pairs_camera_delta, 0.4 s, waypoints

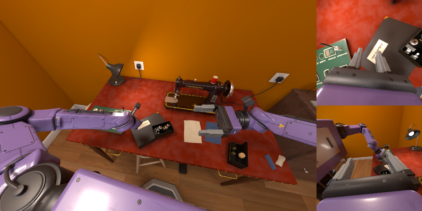R 155 54 423, -100 1 8, 4 -78 63, 94. L -127 91 702, 14 10 99, 77 61 -17, 40. Base. Camera 694, 0 -63 -78

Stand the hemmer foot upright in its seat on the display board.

R: position x=+0 y=+0 z=+0 | L: position x=+48 y=+2 z=-10 rotation rx=-3.9 ry=+17.9 rz=+27.5 | base forward=+0 left=+0 turn_left=+0.0
